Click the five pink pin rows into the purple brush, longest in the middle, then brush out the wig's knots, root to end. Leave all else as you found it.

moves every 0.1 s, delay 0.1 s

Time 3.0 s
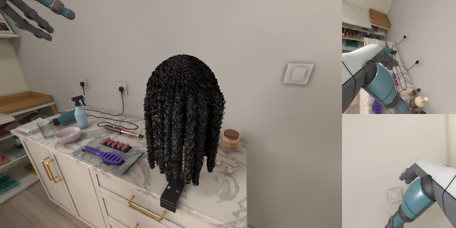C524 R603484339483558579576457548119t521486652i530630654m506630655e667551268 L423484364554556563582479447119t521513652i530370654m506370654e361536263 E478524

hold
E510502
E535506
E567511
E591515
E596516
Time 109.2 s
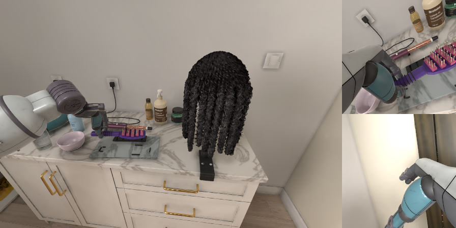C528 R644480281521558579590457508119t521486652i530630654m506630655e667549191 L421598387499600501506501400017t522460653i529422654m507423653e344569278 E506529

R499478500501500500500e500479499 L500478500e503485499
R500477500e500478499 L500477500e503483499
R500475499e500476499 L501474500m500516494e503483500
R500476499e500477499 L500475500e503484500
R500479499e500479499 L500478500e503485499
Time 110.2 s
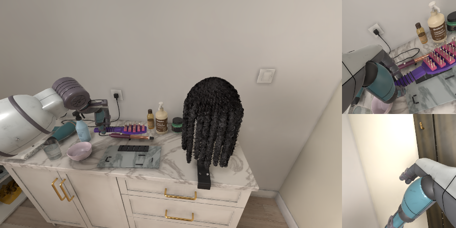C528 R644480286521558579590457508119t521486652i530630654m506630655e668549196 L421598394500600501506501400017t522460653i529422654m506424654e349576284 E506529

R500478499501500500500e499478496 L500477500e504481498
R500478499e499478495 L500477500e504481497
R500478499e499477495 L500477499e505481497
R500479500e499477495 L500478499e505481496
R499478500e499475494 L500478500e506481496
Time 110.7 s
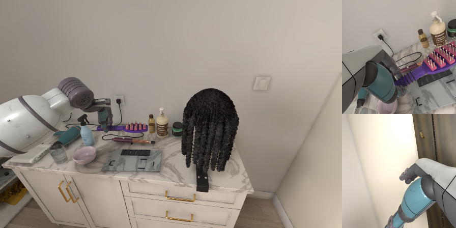C528 R645482292521557579590457507119t521486652i530630654m506630655e668551200 L422600400500600501506501400017t522460653i529422654m506424654e352580289 E506529

R499479500e499475493 L500479500e507482496
R500481501e499476492 L500482499e508484495
R500486503499500500500e499480492 L500488499e508485494
R500491503e499485493 L500494500500500500500e508490494
R500497504499500500500e499492497 L501501500499500500500e508500497
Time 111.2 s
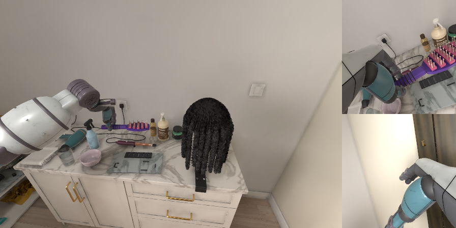C528 R646486302521557579590457507119t521486652i530630654m506630655e669553206 L423604409500600501506501400017t522460653i529422654m506424654e356585295 E506529

R501502505 L500506500e506506500
hold
R500498500
hold
hold
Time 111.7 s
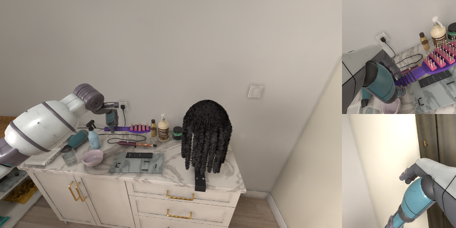C528 R646490306521559578590457508119t521486652i530630654m506630655e669554208 L423609412500600500506500400017t522460653i529422654m506424654e359589297 E506529

R500498497500497497500t500503501i500497501m500497500 L508496492
R501498498500494494500t500506501i500494501m500493500 L517496484
R503498498500492491500t500509501i500491501m500491500 L528495475500500500500
R504497497501490489500t500510500i500490500m500490500 L535493469
R504497495502489487500t500510500i500491500m500490500 L541492464
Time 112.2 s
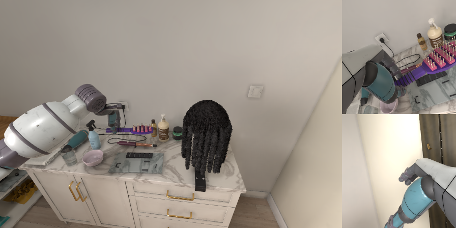C528 R647489306520557579586450514110t522493653i530622655m506624654e669561210 L429608406500600500507500400017t522460653i529422654m506424654e359590297 E506529

R505498493502489485500t500505501i500498500m500498500 L542492462
R505499494502489484500t500521501i500488501m500492500 L543492461
R504502496503489484500t500502500i500498500m500497500 L543493461e512504511
R503505499503489484500t500504500i500497500m500497500 L542493462e514504512
R502508500503489484500t500492499i500503499 L542493462499502499500t505458480e516506513
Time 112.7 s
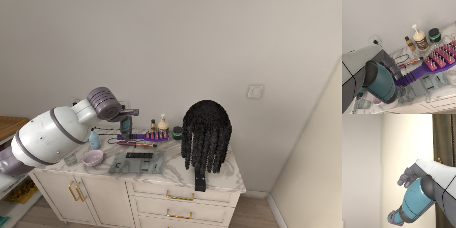C528 R648488304519551584568431527080t521511654i530610656m506613654e664582216 L448605388499600501507501400017t522460653i529422654m506424654e363593300 E506529

R502508499504490484500 L542493463500505498500e517507512
R502509499505491484500 L540495466500507497500e514508510
R500510501506492484500 L531495474501509496500
R497513505505492484500 L520496484501510496500
R493516508505492484500 L511499491501511496500
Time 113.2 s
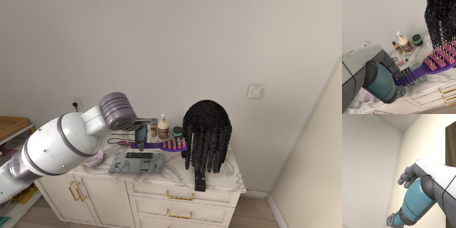C528 R649492304517539590536412531088t521504653i530612655m506612654e655604221 L470602368502600502498502400017t522460653i529422654m506424654e369597305 E506529

R491516510506492484500 L507499495501511496500
R491517510507493484500 L506500496502511496500
R491517510508494484500 L506499497502511495500
R487517513508495483500 L506499497502511495500
R482518518508495483500 L506499496502511496500
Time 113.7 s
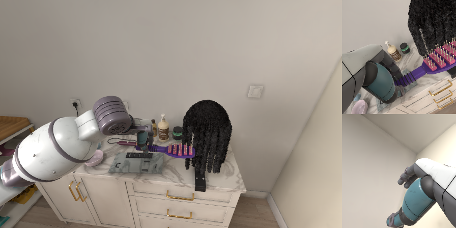C528 R645500309515525596505403524088t521504653i530612655m506612654e644622221 L475602365509600504479506403017t522460653i529422654m506424654e366598300 E506529

R479519521508496483500 L506500496502511496500
R478520522509497484500 L506499497502511496500
R475519524510498484500 L506500497501511496500
R471517526511499484500 L507500496501510495500
R465517530510500484500 L507500496502510495500
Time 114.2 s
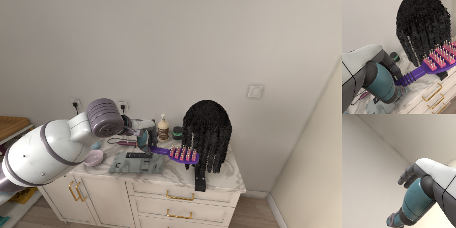C528 R634509319515505599474404509088t521504653i530612655m506612654e633634217 L479602363516599505460511409017t522460653i529422654m506424654e362599296 E506529

R460517531510501484500 L506499496502511496500
R457520530511502485500 L506500497502511496500
R456522528511503486500 L506500497502511495500
R455523526511504486500 L506500496502511495500
R453522522511504486500 L506499496502511496500
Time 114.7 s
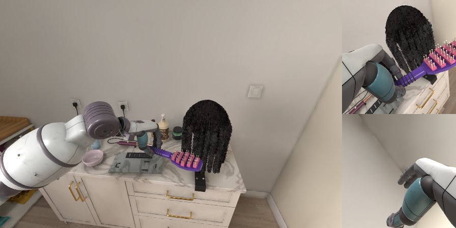C528 R614518335516482597448415493088t521504653i530612655m506612654e630637213 L483602361523597504444517419017t522460653i529422654m506424654e360600292 E506529

R452525517511503486500 L507500497501510496500
R452527513511503487500e523475491 L507500497501510496500
R453529510511503487500e516482499 L507499497502511496500
R453531510511504487500e509490507 L506500497502511496500
R453533508512504487500e507493511 L506501497501511496500
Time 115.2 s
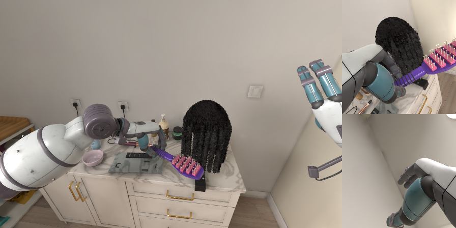C528 R590530343516459590429432481088t521504653i530612655m506612654e638629210 L486602360530595503431524432017t522460653i529422654m506424654e359601290 E506529

R454532506512503487500e504495513 L506500496501511496500
R455533503512502487500e503497513 L507500497501511496500
R457534500512502487500e501498513 L507499497502510496500
R460539499513503487500e500500512 L507501496501510496500
R464539498513503487500e499500513 L507499496501511496500
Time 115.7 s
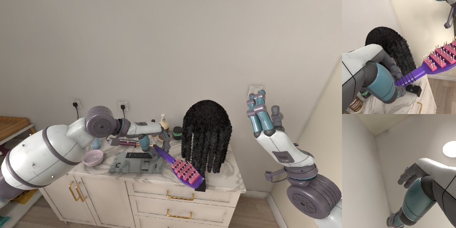C528 R568545345511439578416452475088t521504653i530612655m506612654e638629216 L490602358535594499421529446017t522460653i529422654m506423654e360603290 E506529

R465541497513502487500e498501512 L506500497501511496500
R466542495513500487500 L507500497502511496500
R469543493514500487500 L506499498502510496500t505458481i500530486
R473545491514501487500 L506500497501509496500
R476546490514501487500 L504500498500507497500
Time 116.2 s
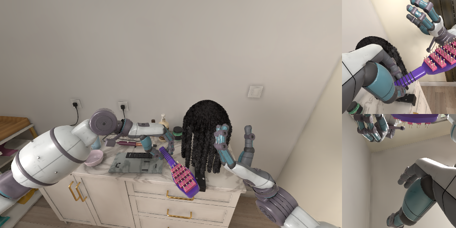C528 R548569341497419559407481469088t521504653i530612655m506612654e636631221 L494602355541591495414537464017t522460653i532423654m506423654e363606291 E506529

R478547489514500488500e496503507 L503500498500505498500t507457480i493526488m500518491
R480548488514499488500e496503508 L502500499
R480548486514499489500e495504507
R480546484514499489500 Lt511457480i499527488m501517493
R480545483514500489500
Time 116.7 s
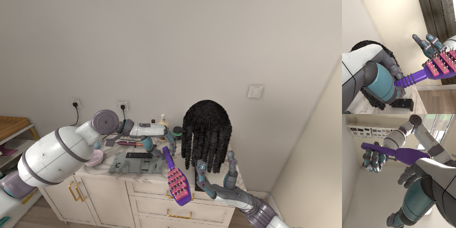C528 R535593333479409537406509468088t521504653i530612655m506612654e633634224 L495602355544590492413540471017t518461653i529424653m505423654e365608292 E506529

R480545481514499490500
R479544480514498491500
R476538480514498491500e492507507
R473528482512498492500e492505509 Lt510456480m500518492
R470503489508498495500e492504511
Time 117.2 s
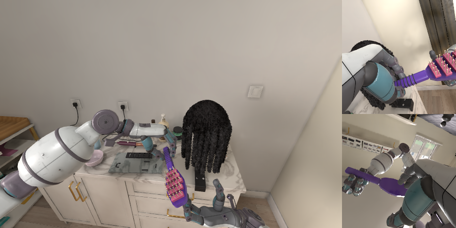C528 R525614323464408515409530471088t521504653i530612655m506612654e628638226 L495602355544590492413540471017t520461653i536425653m506422654e365608292 E506529

R469481497e493504514
R474475502e495503513 Lt511456479
R482482502e496502509
R492488502
Lt511456479i493527487
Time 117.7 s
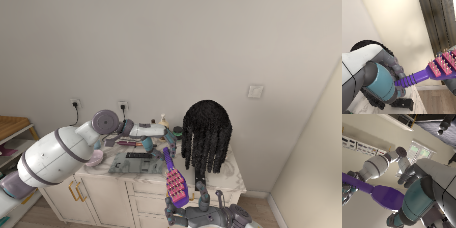C528 R510612319459409505412538472088t521504653i530612655m506612654e624640231 L495602354544590492413540471017t521461653i536425653m506422654e365607292 E506529

hold
hold
R499500501502500499500
R497500502503501499500
R496500502504502500500
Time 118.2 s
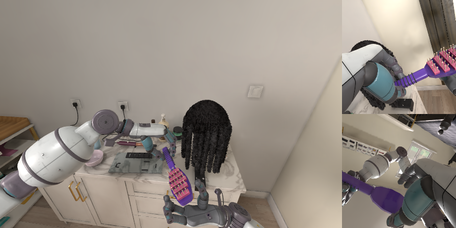C528 R509610320458409505412539472088t521504653i530612655m506612654e624640232 L495602355544590492413540471017t522461653i534424654m506423654e365608292 E506529

R496499502504502500500t500501500i500498500m500498500
R496497502504501499500i500499500m500499500
R496495502504501499500t500512501i500492501m500496500 Lt512455479i495529487
R495493501t500501500i500499500m500499500
R495491500t500501500i500499500m500499500
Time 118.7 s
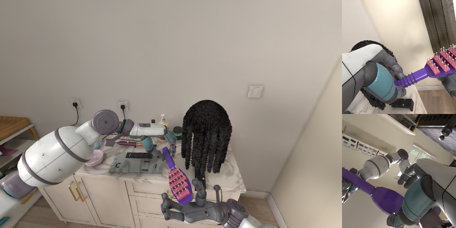C528 R507609321457410499412542478082t521507654i530609655m506610655e622641234 L495602355544590492413540471017t522461653i534424654m506423654e365608292 E506529

R495490500t501515499i500490499m500494499
R496490500t502531497i500480499m500489499
R497494500t500497500i500503500m500501500
Rt500484500m500505501
Rt500477500
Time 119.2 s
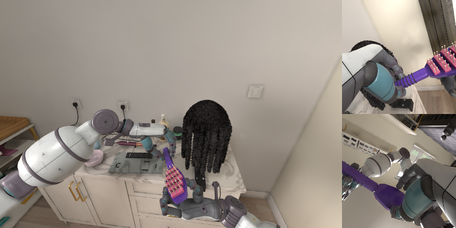C528 R505605321457410499412542478054t522525653i530596655m506602654e622641235 L495602355544589492413540471017t522462653i534425654m506423655e365608292 E506529

Rt500499500i500496500m500497500 L500500500500500501500
Rt500505500i500496500m500495500
Ri500496500m500495500 Li495530485m501514493
Rt500504500i500496500m500495500
Rt500504500i500495500m500495500 Li497529487
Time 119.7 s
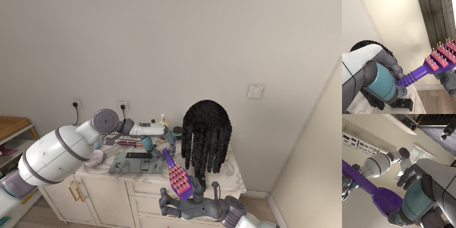C528 R505605321458409499412542478071t522511653i530603655m506603655e622641235 L495602355543590491413539471017t524462653i532424654m506425654e365607292 E506529

Rt500499500i500495500m500495500 Li501526489
Ri500495500m500495500
Ri500495500m500495500
Ri500494500m500495500 Lt507455479i500527488
Ri500494500m500495500
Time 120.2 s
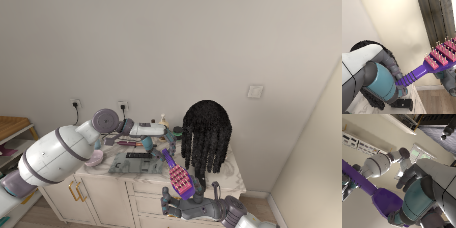C528 R505605321457410499412542478065t521510653i530595655m506595655e622641235 L495602355543590491413539472017t526462653i529424653m506425654e365607292 E506529

Rt500501500i500494500m500495500
Ri500494500m500495500 Lt507455479i505525490
Ri500494500m500495500
Ri500494500m500495500
Ri500494500m500495500 Lt503455479i499527488
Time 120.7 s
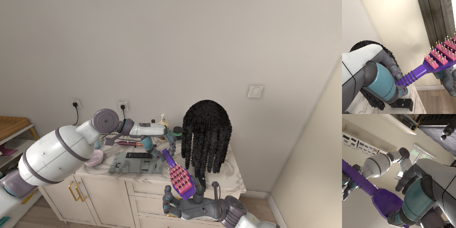C528 R505605321457410499412542478057t521509653i530585655m506587655e622641235 L495602355543590491413539472016t527462653i530424654m506425654e365607292 E506529

Ri500494500m500495500
Ri500494500m500495500
Ri500493500m500495500 Lt503455479i504526489m501512494
Ri500493500m500495500
Ri500493500m500495500
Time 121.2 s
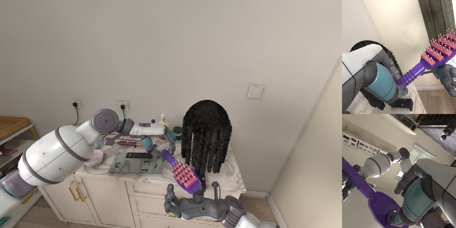C528 R505605321457410499412542478047t521510653i530575655m506579655e622641235 L495602355543590491413539471016t527462653i524424653m506427653e365607292 E506529

Ri500493500m500495500 Lt501456479
Ri500493499m500495500
Rm500495500 Lt500456479i504527488
Rm500494500
Rm500494500 Lt499456480i500528488
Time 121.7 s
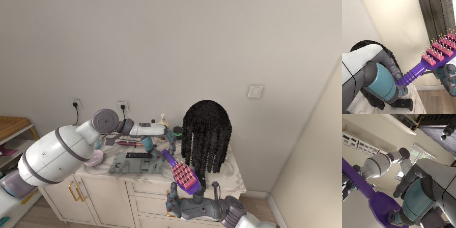C528 R505605321457410499412542478038t521510653i530565655m506572655e622641235 L495602355543590491413539471016t527461653i526424653m506426653e365607292 E506529

Rt500509500m500500499
Rt501520499i500492497m500498498
Rt502537494i499482493m500492496
Rt504548486i498472486m501485493
Rt504541484i499478487m501485493
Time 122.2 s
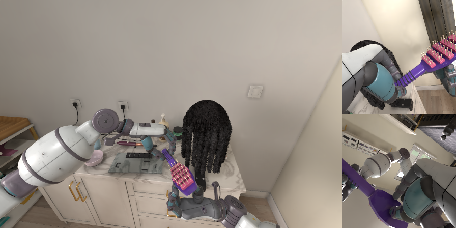C528 R505605321457410499412542478019t522524653i530561653m506566653e622641235 L495602355543590491413539471016t523461653i524423653m506425653e365607292 E506529

Rm500491496 Lt502457480
Rt500490504i501511504m499511507
Rt500495504m499512507
Rt500499503
R500500500t500508501i500509502m500509501
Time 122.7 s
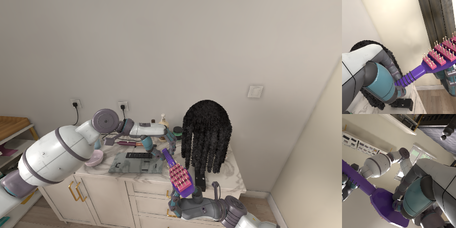C528 R505605321457410499412542478002t521538652i530560653m505561653e622641235 L495602355543590491413539471017t522461653i524424653m506424654e365607292 E506529

R502504500t500504500i500516501m500510500
R504508500t500498500i500521501m500512500
R506509500498499500500t500492500i499521499m500511500
R507505501496498500500t500489500i499514499m500511500
R507502501495497500500t500488500i500507500m500511500
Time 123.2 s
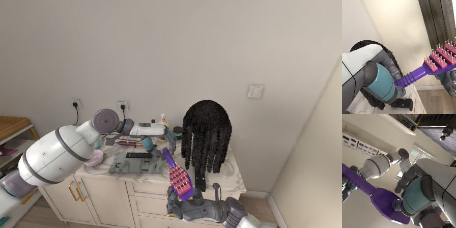C528 R506607321457410499412542478017t521541653i530580655m506575654e622641234 L495602355543590491413539471017t521461653i524423653m506424653e365607292 E506529

R506500501495497500500t500489500i501505501m500511500
R506499501494497501500t500489500i501506501m500511500
R506499501494497501500t500489500i500508500m500511500
R506499501495497500500t501489500i500509500m500511500 Lt503457480i505529487
R505499501495497500500t501489500i500510500m500511500
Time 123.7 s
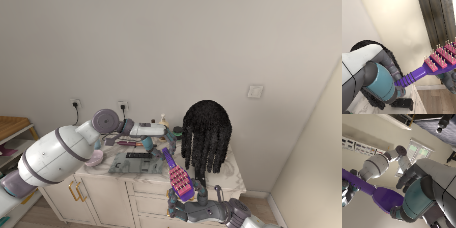C528 R509608322458410506413539469050t521523653i530594655m505593654e625639234 L495602355543590492413539471017t521461653i524423653m506424653e365607292 E506529

R504499500496498500500t500489500i500511500m500510500
Rt500489500i500511500m500510500
R500500500
hold
hold
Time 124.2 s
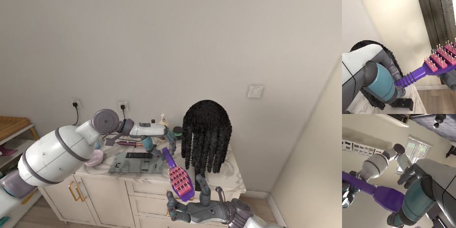C528 R511608322457410510414537464086t521505653i530612655m505611654e626638234 L495602355543590492413539471017t521461653i524423653m506424653e365607292 E506529

hold
R498498501502500501500
R495497501504500501500 Lt502457480i505530487m500515494
R493496501504501501500
R494496501504501501500t500501500i500499500m500498500
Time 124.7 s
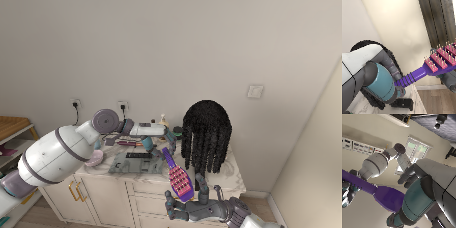C528 R510607322458409507414537466088t521504653i530612655m505612654e625639235 L495602355543590492413539471017t520461653i525423653m505424653e365607292 E506529

R494494501503501501500t500505500i500496500m500495500
R495491501502501501500
R495490500t500504500i500496500m500497500
R496491500t500504500i500497500m500498500
R497495500t501516500i500490500m501494500
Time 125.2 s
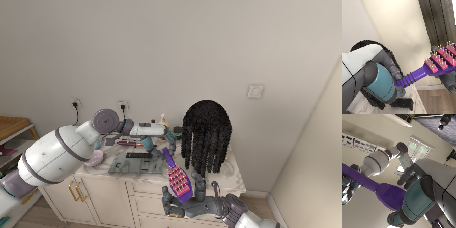C528 R507603322460409504413537468078t522509653i530608655m505607654e622641236 L495602355543590492413539471017t520461653i525424653m505424654e365607292 E506529

R499498500t499500500i500499500m500499500
Rt499496500m500501500
hold
hold
R500501501
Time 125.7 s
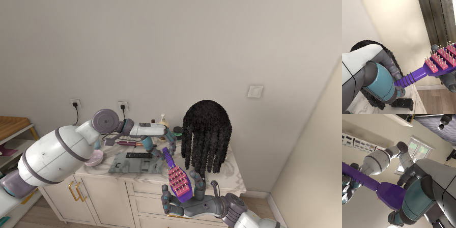C528 R506602322460409504413537468075t521510654i530606655m506606654e622640237 L495602355543590492413539471017t520461653i525424653m505424654e365607292 E506529

R500501503t500501500i500499500m500498500
Rt500504500i500496500m500495500
hold
Rt500504500i500495500m500495500
Rt500503500i500495500m500495500
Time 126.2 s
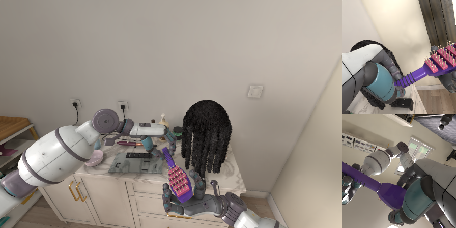C528 R506602323460409504413537468068t521513654i530602655m506601654e622641237 L495602355543590492413539471017t520461653i525424653m505424654e365607292 E506529

Rt500503500i500495500m500495500
Rt500503500i500495500m500495500
Rt500504500i500495500m500495500
Rt500504500i500495500m500501500
Rt500501500i500499500m500499500
Rt501518497i500489498m500494498
Rt503535492i499477495m500487497
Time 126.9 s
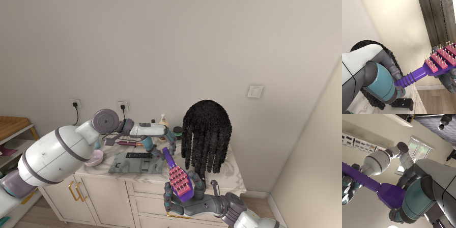C528 R506602323460409504413537468058t521517654i530595655m506596655e622641237 L495602355543590492413539471017t520461653i525423654m505424654e365607292 E506529

Rt504547486i499469492m501484496
Rm501484496
Rt505547485i500467490m501481495
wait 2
Lt500467487i504525490m501511496
Lt500488497i502508498m500504499
Lt500501500i499500500m499500500
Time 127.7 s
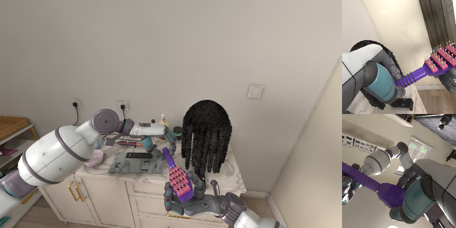C528 R506602323460409504413537468053t521520653i530594654m506594654e622641237 L495602355543590492413539471017t520461653i527423654m505423654e365607292 E506529

R500500500 Li497499500m500499500
hold
Lt500499500i499499500m500499500
Lt500501499i499497499m500497499
Lt501507499i501492500m500493500
Lt501508499i503491500m501493500
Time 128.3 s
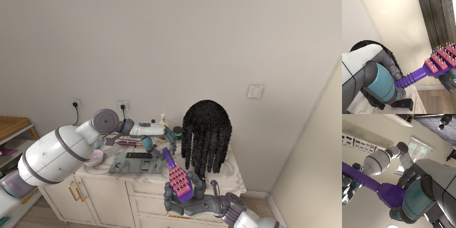C528 R506602323460409504413537468053t521520653i530594654m506594654e622641237 L495602355543590491413539471023t520464653i525421654m505421654e365607292 E506529

Lt501505500i504495501m501496501
L499498500i503497501m501498501
L495491501t501504501i502495501m500495501
L491480502t501507501i501492500m500492500
L489466504501500501500t500509501i500490500m500490500
